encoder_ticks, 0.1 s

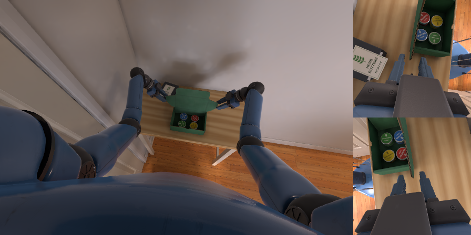R joints 8 32 66 37 -101 -93, 620 -160 172, 1 60 -80, 100 1 1, 34. L joints 12 31 68 38 -103 -93, 612 191 173, 2 -60 -80, -100 -3 -1, 34. Torso joints 817. Base. Camera 95 12 875, 48 9 -87, 19 -98 0
2142,2416,2794,2473,900,993,34,2182,2402,2818,2477,878,987,34,817,0,0,2048

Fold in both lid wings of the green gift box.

2128,2409,2768,2470,938,987,28,2167,2394,2796,2473,914,981,28,817,0,0,2048
